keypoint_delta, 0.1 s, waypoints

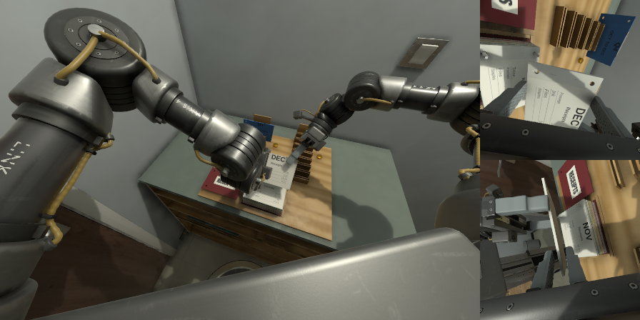R 168 419 336, -62 64 -46, 24 71 66, 20. L 79 444 327, 36 71 61, 24 -70 67, 104. Base. Camera 610, 0 78 63, 100 0 0

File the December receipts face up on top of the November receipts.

R502490513500503502501502503 L500500501497513490500495499 B500500500
